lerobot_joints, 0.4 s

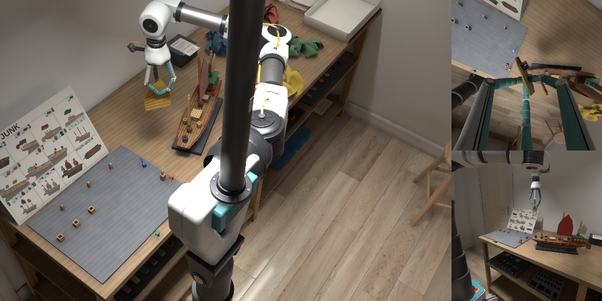R joints 82 66 -77 88 -94 95 -64, 526 -388 331, 0 0 -100, -8 -100 0, 0, tips 0 -6 198, 7 3 199, -4 1 199. Torso joints 522. Base. Camera -368 540 1524, 36 -54 -76, -80 -59 5
{"j1.pos": 82.5, "j2.pos": 66.0, "j3.pos": -77.4, "j4.pos": 87.7, "j5.pos": -93.7, "j6.pos": 95.5, "j7.pos": -64.5, "grip.pos": 0, "thumb_x.pos": 0.0, "thumb_y.pos": -6.3, "thumb_z.pos": 198.2, "index_x.pos": 6.8, "index_y.pos": 3.4, "index_z.pos": 199.2, "middle_x.pos": -4.3, "middle_y.pos": 1.4, "middle_z.pos": 198.8, "t1.pos": 521.7, "forward.pos": 0.0, "left.pos": 0.0, "turn_left.pos": 0.0}

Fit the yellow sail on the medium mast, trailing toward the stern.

{"j1.pos": 84.0, "j2.pos": 73.5, "j3.pos": -75.7, "j4.pos": 86.4, "j5.pos": -92.6, "j6.pos": 98.4, "j7.pos": -104.1, "grip.pos": 0, "thumb_x.pos": 0.0, "thumb_y.pos": 1.5, "thumb_z.pos": 195.7, "index_x.pos": -7.7, "index_y.pos": -4.4, "index_z.pos": 193.4, "middle_x.pos": 8.7, "middle_y.pos": -3.8, "middle_z.pos": 193.7, "t1.pos": 521.7, "forward.pos": 0.0, "left.pos": 0.0, "turn_left.pos": 0.0}
